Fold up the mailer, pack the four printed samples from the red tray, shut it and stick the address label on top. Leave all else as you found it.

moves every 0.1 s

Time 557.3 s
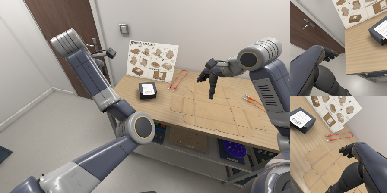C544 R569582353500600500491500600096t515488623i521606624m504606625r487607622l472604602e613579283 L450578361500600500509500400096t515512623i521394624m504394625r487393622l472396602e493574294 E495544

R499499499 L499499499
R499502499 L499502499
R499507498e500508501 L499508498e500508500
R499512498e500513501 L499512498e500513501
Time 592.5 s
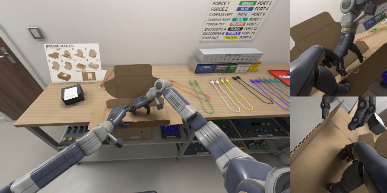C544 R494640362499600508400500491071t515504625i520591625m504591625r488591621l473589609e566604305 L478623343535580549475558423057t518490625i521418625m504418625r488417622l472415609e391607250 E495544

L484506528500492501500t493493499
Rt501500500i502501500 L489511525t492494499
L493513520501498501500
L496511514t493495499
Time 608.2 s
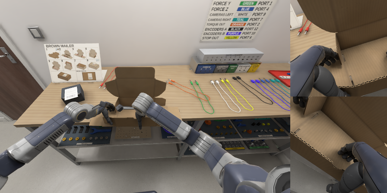C544 R493638345502598480494520598080t515502624i522599625m503596625r488593621l472594608e561612298 L453636355542591503507500400086t511509623i520407626m504409625r488409621l472407608e387594263 E495544

Ri500499500m501500502 L521500502t504484505i500511500m500509500r500508500l500508501e506501513
Ri499496501m502499502 L523501501t505482505
Ri499495501m502498502 L523502500t506486504i500505499m500505500
Ri499495501m502496502 L520502497t505494502i501499500m501500500
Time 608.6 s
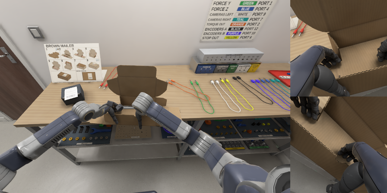C544 R494637345502598481494520598081t515501624i522596625m503597625r488593621l472594608e561612299 L461635355542591503507500400071t510503625i520417626m504417625r488417621l472415609e390595268 E495544

Ri499496500m502495502 L514501497t505499501i501496500m500498500
Ri499496500m502494502 L508501498t504501500
Rm502494502 Lt503502500i500497500
Ri500500501m502493502 Li500497500m500499500
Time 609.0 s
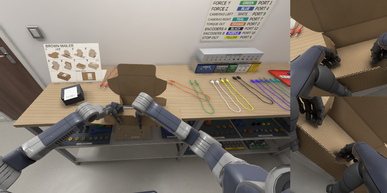C544 R493637345502598481494520598078t515501624i521591625m504596625r488593621l472594608e560612298 L464636354542591503507500400074t514504625i521414626m504415625r488417621l472415609e391596268 E495544

Ri500501500m502492502 Lt501502500i500497500
Lm500499500
Rm501491502
Rm501490502 Lt501500500
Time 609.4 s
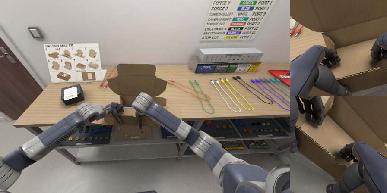C544 R493637345502598481494519598078t515501624i521592625m504596625r488593621l472594608e560612298 L465636353542591503507500400078t514507625i521414626m504414625r488417621l472415609e391596268 E495544

Rm501490502
Rm501490502 L501500499
Rm501490502 Li500497499
hold
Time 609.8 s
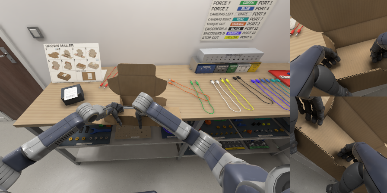C544 R493637345502598481494519598077t515501624i521592625m504594626r488593621l472594608e560612298 L465636353542591504507500400079t515508624i521413625m504414625r488417621l472415609e391596268 E495544

Rm501490501 Li500498500
hold
hold
Rt500494500i501507500m501501501r500507500l500506497 L484499503i500498500m500499500r500499500l500499500
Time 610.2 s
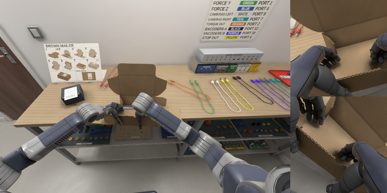C544 R493637345501598480493520598074t515501624i520594625m505585626r488593621l472594608e560612298 L464636353542591503507500400079t515508624i521412626m504414625r488417621l472415609e391596268 E495544

Rt500487499i501514499m501512502r500511500l500510495 L468497506i500495500m500495500r500494501l500497500e487488490
Ri501513498m500515501l500510495 L460496504500500500500t500498500i500491500m500490500r500488501l500489498e485487484
Ri501511497m499519500r500507500 L462496499502501500500t500497500i500489499m500489500r500486500l500488497e486491478
Ri500501500m499522499r500504500 L467494494506502500500i500491499
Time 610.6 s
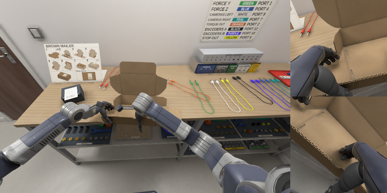C544 R493637345502598480493521598094t515488623i521606624m505590626r488605622l472605602e560612298 L448634354542590506506503400086t516505625i521404625m504403625r488404622l472404606e385592261 E495544

R502505497i500501500m499526498r500503500 L473490490511503500500l500496498
R503491495i501500500m499529497 L480485486516504499500i500499500
R504474494i500499500m499530496e500489511 L485483483519506499500
R506463493499500501500m500507498 L487482482521507499500
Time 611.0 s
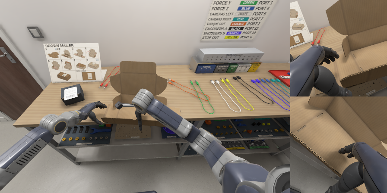C544 R494630342502597477493523597096t515488623i521603625m504619623r488607622l472605602e560610300 L439627348544586525499528404088t516504624i521401625m504402625r488402622l472401605e382594242 E495544

R511461493501500503500m500492501 L487481481521506499500
R519469498504500506500m500488502 L488483482519505499500
R527477504506501509500m500491501 L488486484517505500500
R535483509508501512500 L492489489513504500500
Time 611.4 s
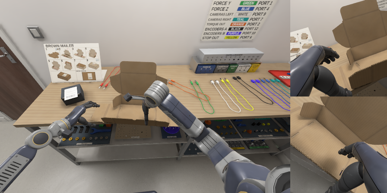C544 R503618343491598485492515599096t515488623i521602626m504607625r488607622l472605602e566609300 L434620342548576544493554416088t516504624i521401625m504402625r488402622l472401605e385597225 E495544

R546486514512502516500e535521464 L498494495507502500500
R552490519514502518500 L501498499502501500500
R551495523514502519500
R545501527513502518500
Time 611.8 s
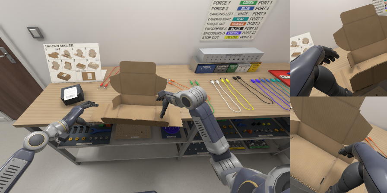C544 R520614352467594502493495600096t515488623i521602626m504607625r488607622l472605602e577620280 L433619342548574547492557418088t516504624i521401625m504402625r488402622l472401605e388602221 E495544

R539507533513502517500
R534514538513503516500
R530520542512503515500
R526523545512502515500
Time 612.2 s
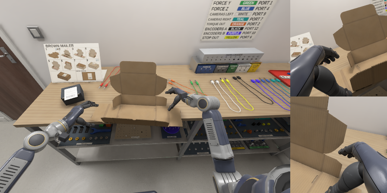C544 R537620372444579522501474596096t515488623i521602626m504607625r488607622l472605602e576626268 L433619342549574546492556418088t516504624i521401625m504402625r488402622l472401605e389602222 E495544

R525525546512502515500
R521521537509502512500
R510511518
R501502503502501501500
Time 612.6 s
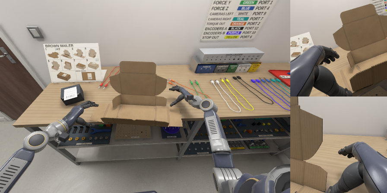C544 R543627384434568531507465593096t515488623i521602626m504607625r488607622l472605602e576625270 L433619341548574546492556418088t516504624i521401625m504402625r488402622l472401605e388602221 E495544

hold
R498499499500500500500
hold
L501500499
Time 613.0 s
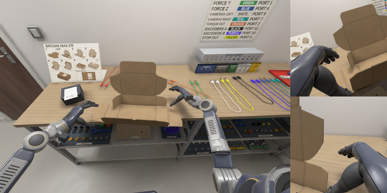C544 R543626385434568532508464593096t515488623i521602626m504607625r488607622l472605602e576625270 L433619342549574546492556418088t516504624i521401625m504402625r488402622l472401605e389602221 E495544

hold
R500499498
hold
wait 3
R500499499
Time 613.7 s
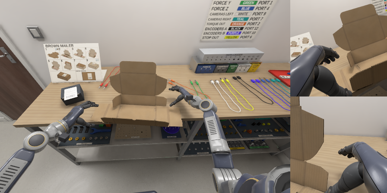C544 R543626384434568532507464593096t515488623i521602626m504607625r488607622l472605602e576625270 L433619341549574546492556418088t516504624i521401625m504402625r488402622l472401605e389602221 E495544

Re504499500
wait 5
R500500499
hold
hold
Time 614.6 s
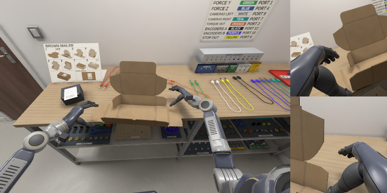C544 R543626384434568532507464593096t515488623i521602626m504607625r488607622l472605602e577625270 L433619341549574546492556418088t516504624i521401625m504402625r488402622l472401605e389602221 E495544

hold
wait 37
L501499509493499505500e479475521
L502496520487498510500e467457541
L503493527486498512500e477465553
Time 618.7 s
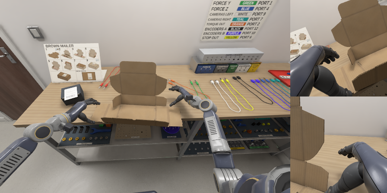C544 R543626385434568532507464593096t515488623i521602626m504607625r488607622l472605602e577625270 L433619347540584537488545411088t516504624i521401625m504402625r488402622l472401605e381593230 E495544

L502494530484497513500e488473558
R496495491498500498500 L501494531482495515500e493468563
R488485475494500494500 L501494532481495515500e500461567
R482479463491500490500 L502494532482495515500e509459567
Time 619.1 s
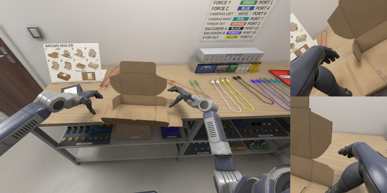C544 R539623377439574527505469595096t515488623i521602626m504607625r488607622l472605602e576625268 L433617360519597513487515402088t516504624i521401625m504402625r488402622l472401605e378578257 E495544

R481477459490501488500 L502494531482496515500e519459566
R480479459489501488500 L503497530483497514500
R479481462489500488500 L503502529485497513500
R475484465489499488500 L503514524488498510500
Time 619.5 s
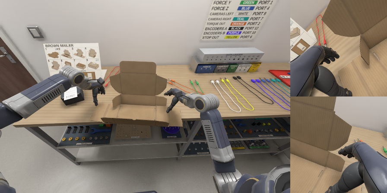C544 R530614360454587516502483599096t515488623i521602626m504607625r488607622l472605602e576625269 L433617373499599488492488401088t516504624i521401625m504402625r488402622l472401605e388564283 E495544

R471488467489498487500 L502529516494499506500
R466493470488498486500 L501537509e512514510
R461498474488497485500 L500533503
R457502478488496484500e489473548 L499526500
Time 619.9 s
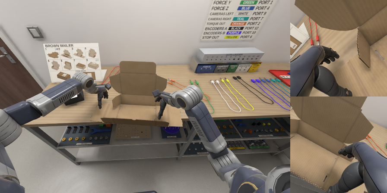C544 R516613347473596499497501600096t515488623i521602626m504607625r488607622l472605602e576618283 L433632377496599485493484402088t516504624i521401625m504402625r488402622l472401605e395568290 E495544

R455507482487496484500 L499523498500500500500
R454509484487495484500 L500517495
R453510484487495484500 L501511491
R462508486490496487500 L500505487
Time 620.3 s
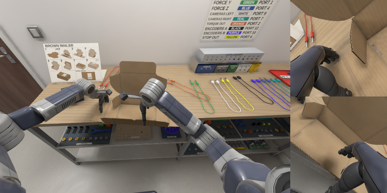C544 R496617340498598479494521598096t515488623i521602626m504607625r488607622l472605602e563607302 L433638374496599485493485401088t516504624i521401625m504400625r488402622l472401605e395572288 E495544

R481503492 L499502484
R496500497499500499500 L499501482m500502501
R502499499500500500500 L500501482m500503501
L500501483e493499492
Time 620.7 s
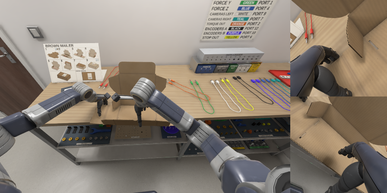C544 R494618339502597476494524597096t515488623i521602626m504607625r488607622l472605602e558604305 L432639368496599486493485401088t516504624i521401625m504400625r488402622l472401605e391573284 E495544

L499501483m500503501e493497492
L499499484
L499495486m500504501
L500488490
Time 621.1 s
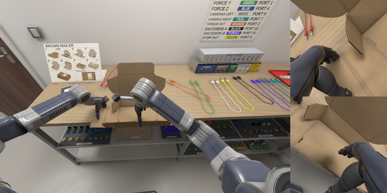C544 R494618339501597476494524597096t515488623i521602626m504607625r488607622l472605602e558604305 L432637362496599485493485401087t516504624i521401625m504403626r488402622l472401605e388572280 E495544

L500479496500499499500m500500499
L500477495501498495500m500498499
L496482487503496490500e486501478
L493489478505495485500m500499500e481511463
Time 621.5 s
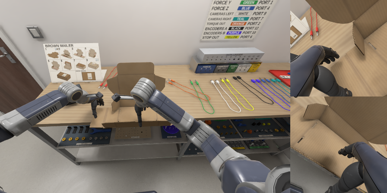C544 R494618339501597476494524597096t515488623i521602626m504607625r488607622l472605602e558604305 L431630359504599487495488401087t516504624i521401625m504402625r488402622l472401605e383570274 E495544

L490495470506493481500e481522450
L490498467507492478500e486529442
L491499466507492477500
L493499473505494482500
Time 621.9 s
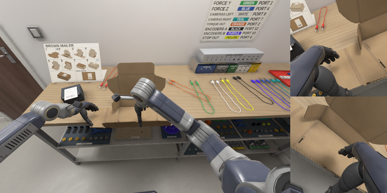C544 R494618339501597477494524597096t515488623i521602626m504607625r488607622l472605602e558604305 L428628345539592501505499400087t516504624i521401625m504402625r488402622l472401605e378582249 E495544

L497499487
L501499497500500498500
hold
L501500500500500500500
